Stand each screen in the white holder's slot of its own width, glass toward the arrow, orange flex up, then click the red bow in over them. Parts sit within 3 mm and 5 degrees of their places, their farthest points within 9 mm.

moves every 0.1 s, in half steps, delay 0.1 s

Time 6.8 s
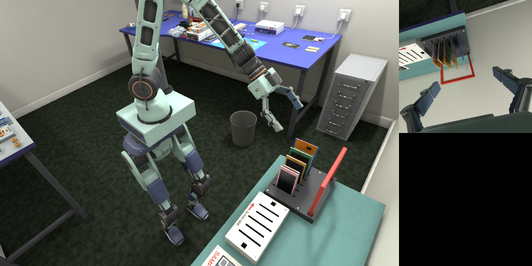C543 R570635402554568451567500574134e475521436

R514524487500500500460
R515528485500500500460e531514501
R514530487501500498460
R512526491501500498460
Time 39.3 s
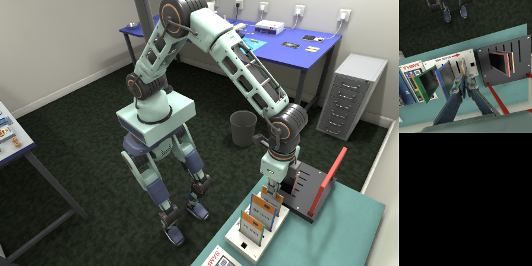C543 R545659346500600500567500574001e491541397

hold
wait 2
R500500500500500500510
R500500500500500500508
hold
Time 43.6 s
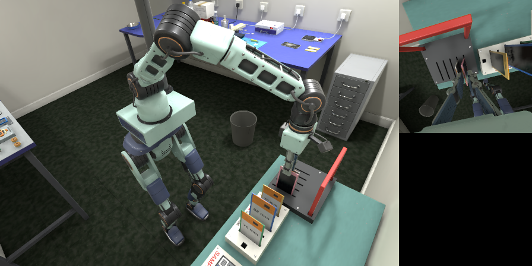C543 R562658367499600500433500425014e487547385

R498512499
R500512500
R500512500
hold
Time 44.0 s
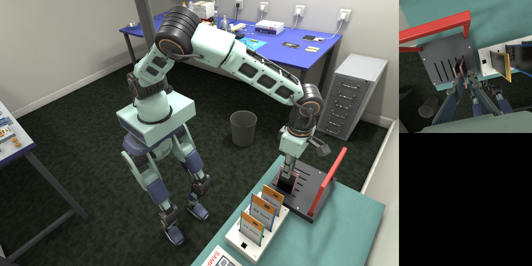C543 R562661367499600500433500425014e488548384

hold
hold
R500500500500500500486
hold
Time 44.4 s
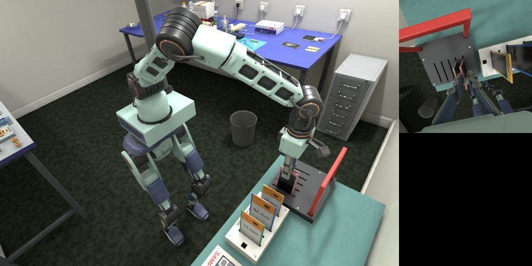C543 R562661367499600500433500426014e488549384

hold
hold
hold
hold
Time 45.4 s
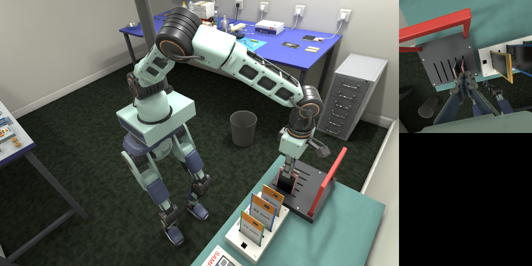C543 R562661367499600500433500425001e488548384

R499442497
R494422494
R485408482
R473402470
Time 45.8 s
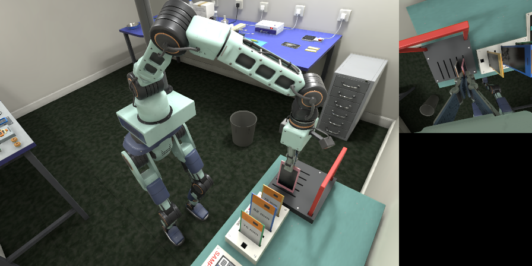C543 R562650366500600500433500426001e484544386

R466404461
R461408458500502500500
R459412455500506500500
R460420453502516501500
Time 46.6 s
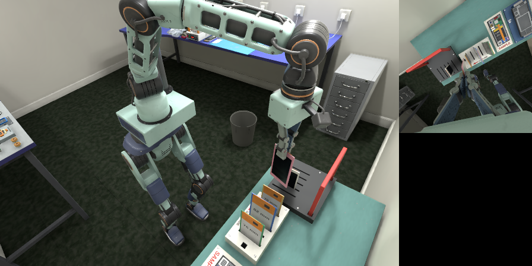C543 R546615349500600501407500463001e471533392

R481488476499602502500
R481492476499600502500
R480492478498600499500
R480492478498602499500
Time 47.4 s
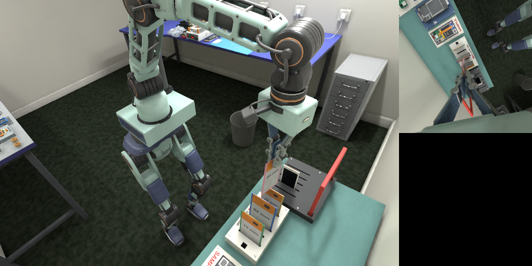C543 R538612339500600500459500591001e472531396

R481498476500600500500
R479502475500600500500
R476510473500602500500
R474522472500596500500
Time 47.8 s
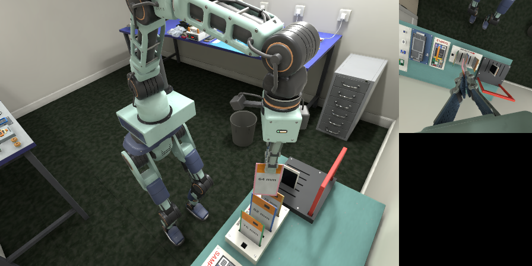C543 R534612334500600500533500594001e473531397

R479554475500562500500
R486586483500526500500
R493602492500508500500
R496596498
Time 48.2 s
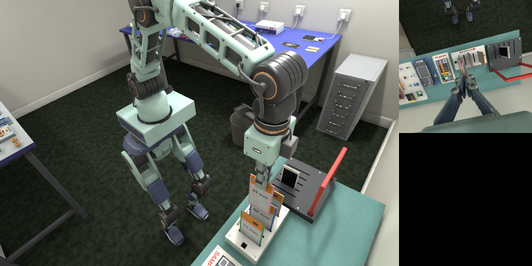C543 R530626330500600501567499575001e475534394

R499592502
R500586500
R500570500
R500552500
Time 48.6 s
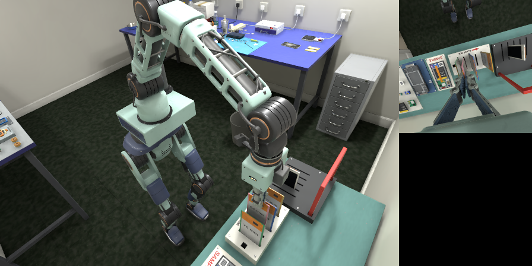C543 R530643330500600501567499574001e478537390

R500530500
R499516502
R500506500
hold
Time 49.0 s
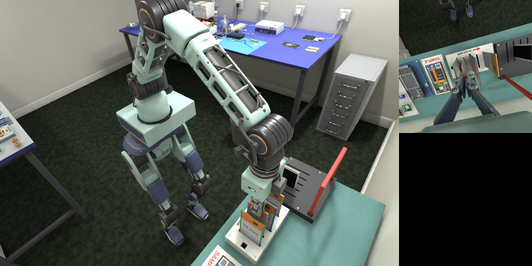C543 R530651330500600500567499575001e480540388

hold
hold
R500502500
R500506500
R498510499
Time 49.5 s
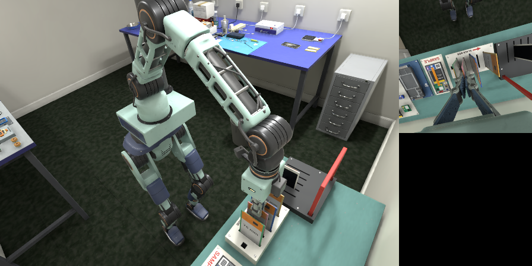C543 R530652329500600500567499575001e480540388

R498512499
R500512500
R500510500
R500510500
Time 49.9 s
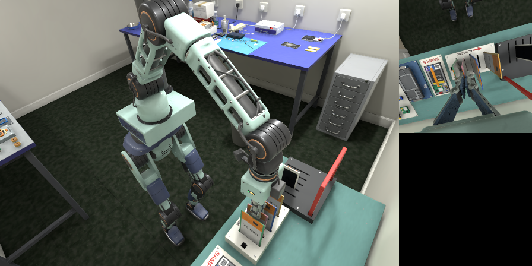C543 R530655329500600500567499575001e480541387

R500512500
R500512500
R500512500
R500510500
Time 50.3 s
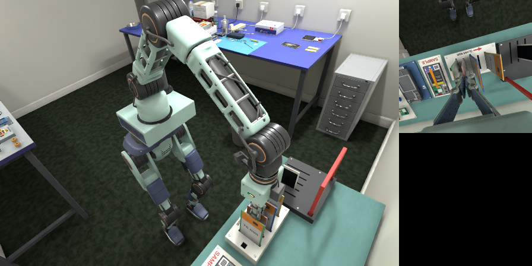C543 R530657329500600501567499575001e481541387

R500510500
R500510500
R500512500
R500512500
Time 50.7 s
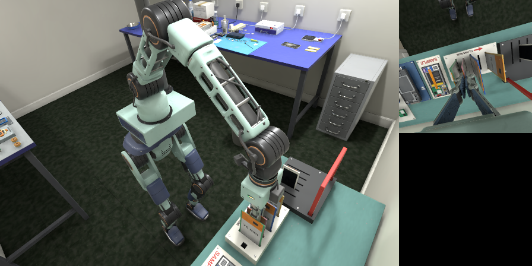C543 R530660329500600500567499575001e482543386

R500512500
R500510500
R500508500
hold
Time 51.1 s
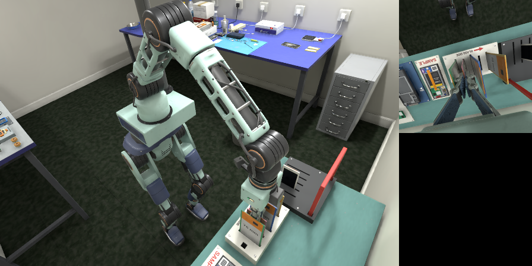C543 R530662329500600500567499575001e482543385

hold
R500500500
hold
hold
hold
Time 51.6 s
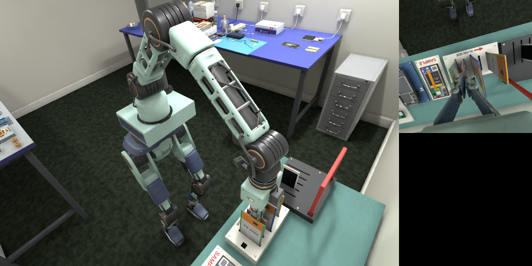C543 R530662329500600500567499575001e482543385

R500500500500500500510
R500500500500500500508
hold
hold
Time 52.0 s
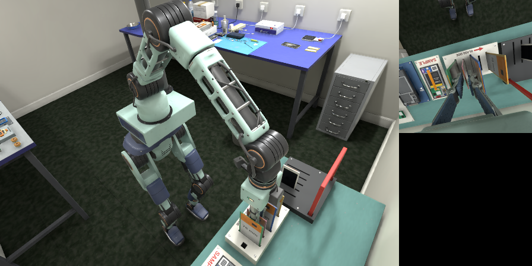C543 R530662329500600500567499575014e482543385

R500498500
R500488500
R500472500
R500442500
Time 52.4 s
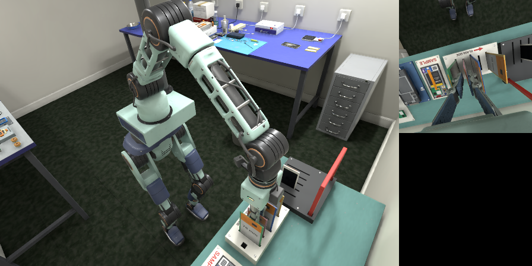C543 R530659329501600500567499575014e481542386

R503420504500496500500
R517418519500474500500
R534434537499448502500
R541464545499422502500
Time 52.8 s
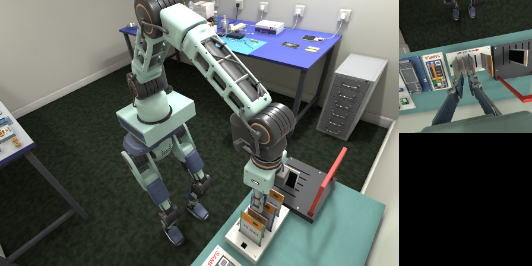C543 R533643333500600500551500586014e478536392

R540490547502404501500
R536504542502398501500
R537508541500398500500
R538508543500396500500
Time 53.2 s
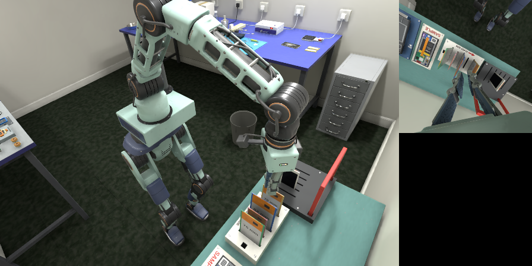C543 R540642342500600500489500599014e478536392

R536506542502396501500
R536506542502396501500
R536508542500396500500
R536508542501396498500
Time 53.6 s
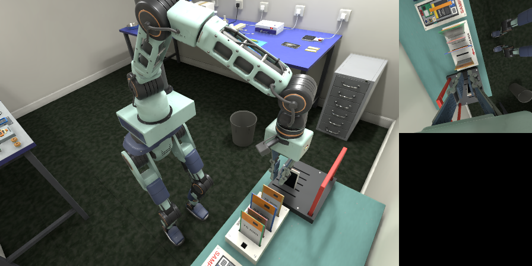C543 R548643351499600500422499563014e479538390

R536506542501396498500
R537506541500396500500
R536508542500398500500
R538512543501396498500
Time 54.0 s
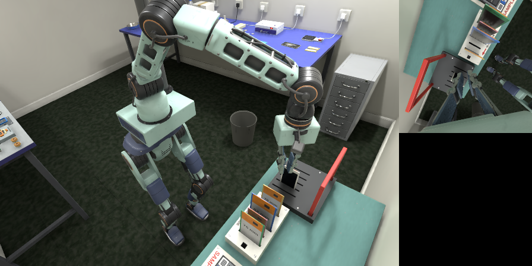C543 R557645361499600500402499480014e481541387

R538516543501400498500
R538528543500422500500
R535540540500446500500
R522542523500472500500
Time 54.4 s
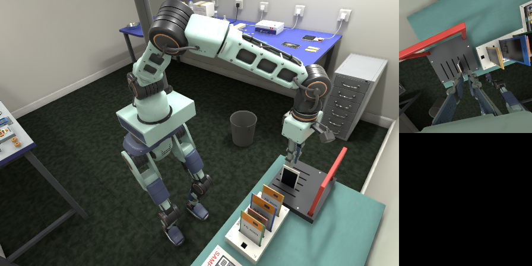C543 R565649370499600500427500431014e485545385

R507534508501490498500
R500522500
R498510499
R500502500500502500500
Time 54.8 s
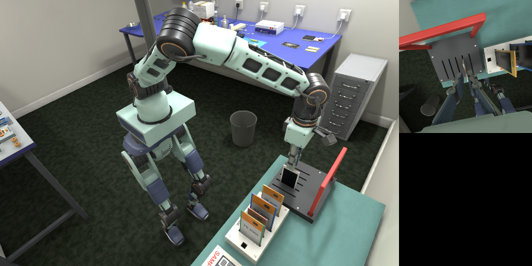C543 R566656371500600500434500425014e488549383

hold
hold
hold
R498508499
R498516499
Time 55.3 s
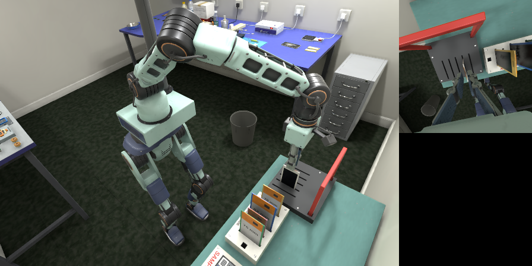C543 R566656372500600500433500426014e488549383

R500520500
R502522501
R503526504
R504528505
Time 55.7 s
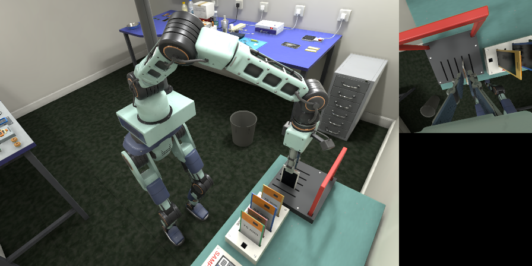C543 R566661372500600500433500426014e490551382

R504520505
R503510504
R502504501
R500502500
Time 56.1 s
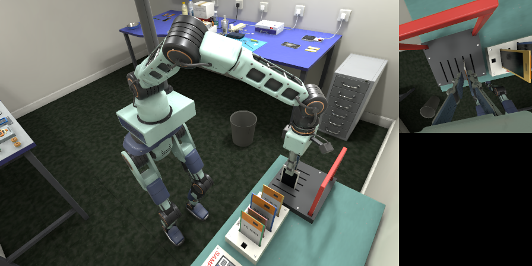C543 R567664372500600500433500426014e491553382

hold
hold
R500500500500500500486
R500500500
hold
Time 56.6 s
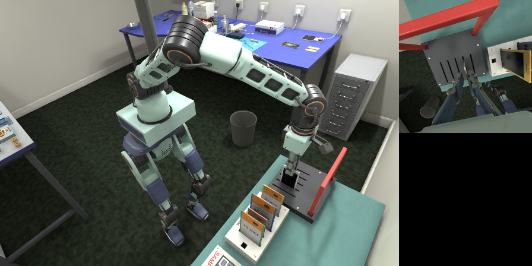C543 R567665372500600500433500426007e491553382

hold
hold
hold
hold
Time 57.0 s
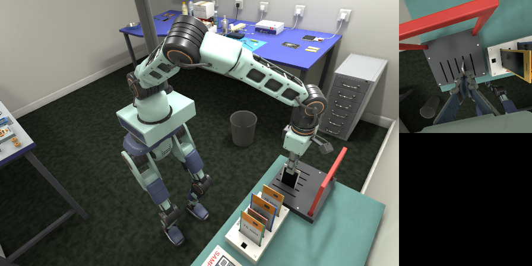C543 R567664372500600500433500426001e491553382

hold
R500486500
R500468500
R497442496
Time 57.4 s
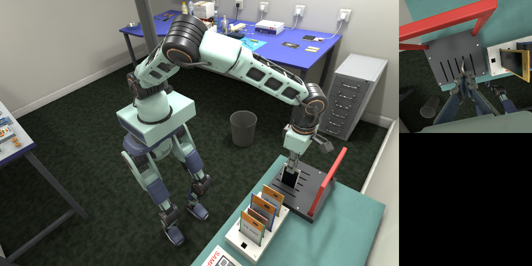C543 R567661372500600500433500426001e490551383

R493422492
R478410477
R466408461
R456410451
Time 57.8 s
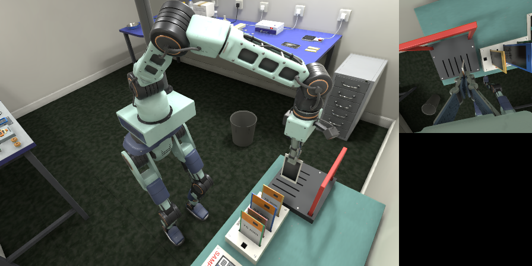C543 R563643367500600500433500426001e482543385

R452416446
R451420444
R454426446499508502500
R465450460499544502500
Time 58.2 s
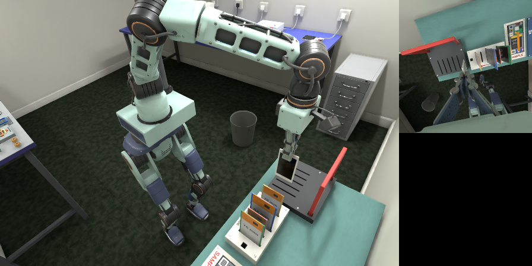C543 R552625356500600500432500427001e472537386

R480476478500582500500
R491490488499600502500
R494492490499602502500
R494494490499602502500
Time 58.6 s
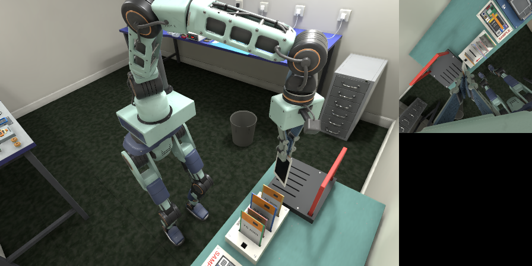C543 R549621352500600500401500486001e472534390

R493496492500604500500
R493496492500602500500
R493496492500602500500
R493496492500604500500
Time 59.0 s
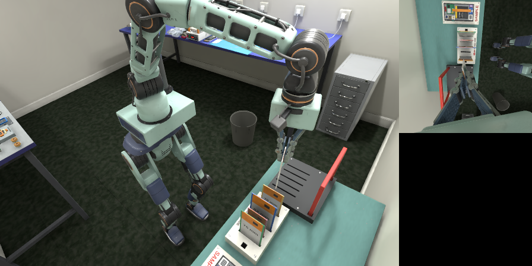C543 R548620350500600500414499551001e474533393

R491496491500604500500
R493496492500602500500
R493498492500602500500
R494498490499604502500
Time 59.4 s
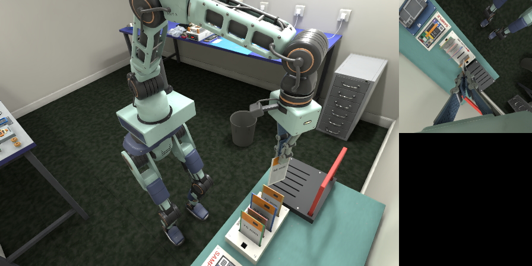C543 R546620349500600501474499597001e475532397

R492498489499604502500
R491500488498604499500
R485506485498596499500
R476532473500564500500e497504489
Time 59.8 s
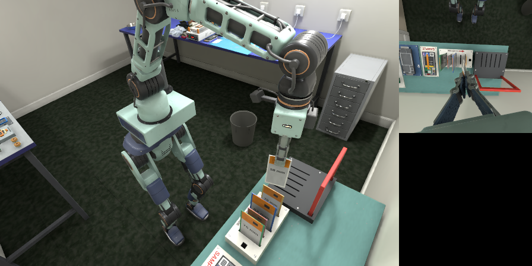C543 R544620346500600500556500583001e478531400

R469564465500528500500
R476588473500508500500
R491594491
R500592500
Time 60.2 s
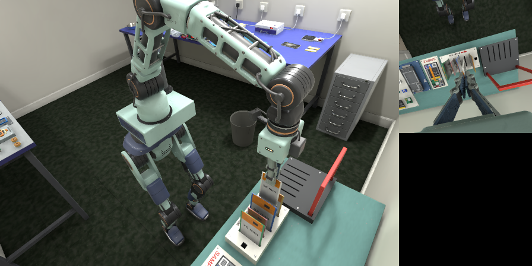C543 R539637341500600500567500574001e479535394

R502586501
R499568502
R499552502
R500530500
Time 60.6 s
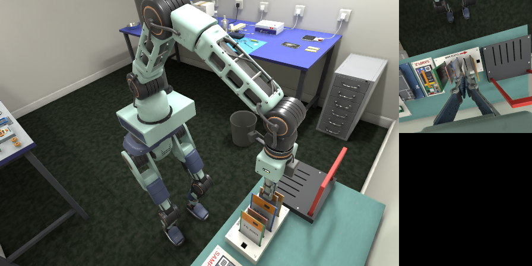C543 R540651341500600500567500575001e482538391

R500516500
R500504500
hold
hold
R500502500
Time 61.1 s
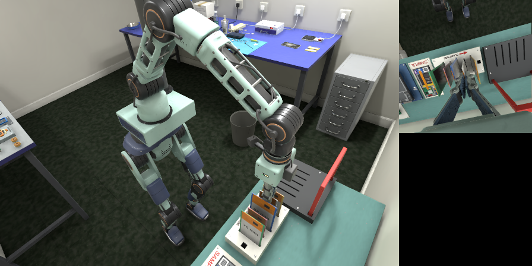C543 R540654341500600500567500575001e483540390

R500506500
R500510500
R500512500
R500512500
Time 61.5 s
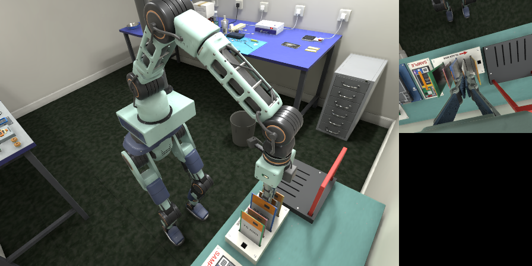C543 R540656341500600500567500575001e483540390

R500512500
R500512500
R500512500
R500510500
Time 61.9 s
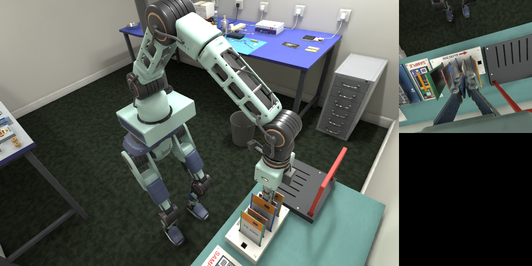C543 R540659341500600500567500575001e484541389

R500510500
R500510500
R500512500
R500512500
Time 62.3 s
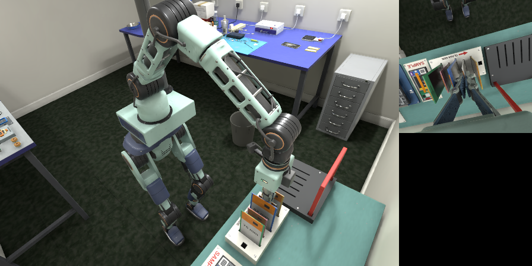C543 R540661341500600500567500575001e484542389

R500512500
R500510500
R500512500
R500512500
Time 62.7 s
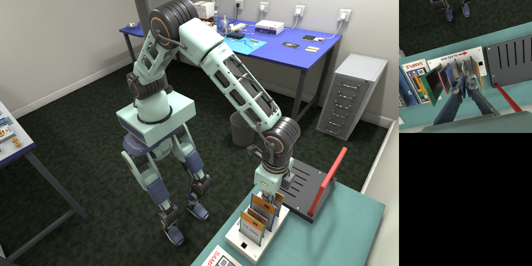C543 R540664341500600500567500575001e485544388

R500510500
R500508500
hold
R501500498
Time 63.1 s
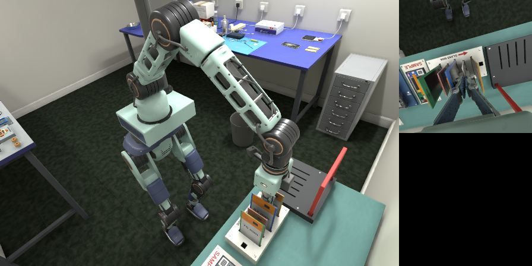C543 R540665341500600500567500575001e486544387

R500500500
hold
hold
hold
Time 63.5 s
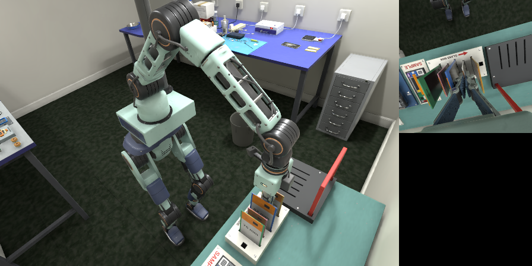C543 R540665341500600500567500575001e486544387

hold
R500502500500500500510
R500502500500500500508
hold
hold
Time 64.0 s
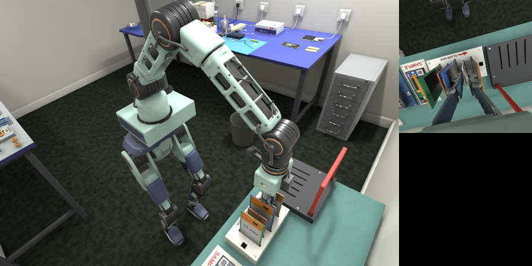C543 R540665341500600500567500575014e486544387

R500498500
R500486500
R500472500
R500448500
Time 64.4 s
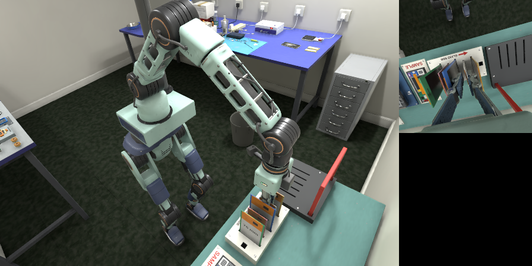C543 R540663341500600500567500575014e485543388

R502424501
R511410504500506500500
R525410509500516500500
R552434517502544501500
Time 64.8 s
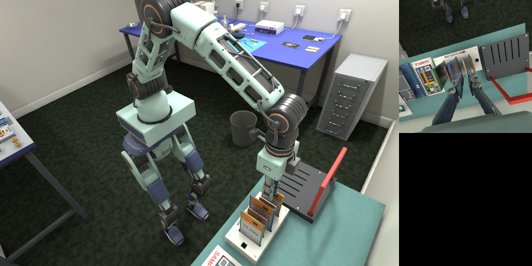C543 R542644342500600500571500571014e482537394

R579458527502574501500
R594480533502592501500
R596488532500598500500
R595490531498600499500
